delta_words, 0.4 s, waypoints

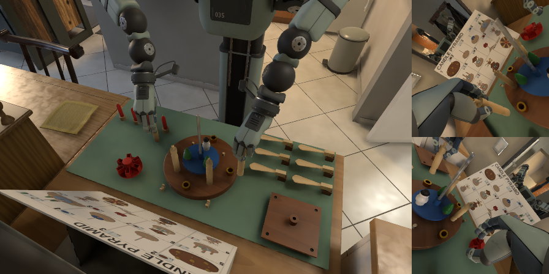R -164 503 494, 1 100 -8, -1 -8 -100, 29, tips 12 18 104, 20 60 105, 5 60 105, -8 34 55. L 81 491 376, -3 100 -8, 59 8 80, 9, tips 13 -27 104, 20 -50 105, 5 -49 106, -8 -33 50. Base. Camera 646, -2 75 66, 100 2 0

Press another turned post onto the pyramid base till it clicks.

R left 21 up 2 away 55 cw 5 tipleft 1 open 1t500500500i500500500m500501499r500500500 L left 38 down 5 away 81 tipright 1 close 9t501489497i499506498m500506498r500499498 B500500500
